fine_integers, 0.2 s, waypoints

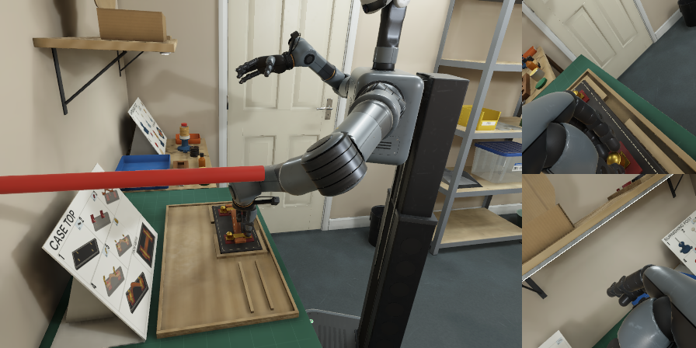R 461 -119 1330, 35 85 -40, 91 -40 -5, 96, tips 17 -13 122, 29 106 123, 6 107 125, -18 107 121. L 398 163 875, -1 2 -100, -22 97 2, 14, tips 17 -31 124, 25 -61 124, 6 -62 125, -13 -41 65. Base. Camera 218 1036 1440, 15 -91 -38, -98 -19 5
46069,-11876,132963,-18622,-11705,-11786,9600,1684,-1269,12194,2906,10595,12350,560,10699,12462,-1797,10678,12108,39785,16260,87522,3500,-31093,-354,1366,1709,-3145,12354,2481,-6135,12422,560,-6186,12479,-1316,-4057,6523,0,0,0

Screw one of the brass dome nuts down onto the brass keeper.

46107,-11841,132945,-18637,-11703,-11785,9600,1682,-1267,12195,2905,10593,12351,560,10697,12462,-1797,10676,12109,39602,15954,87502,8272,-30229,-260,1335,1719,-3148,12355,2468,-6096,12419,560,-6091,12490,-1323,-4058,6539,-4,1,3
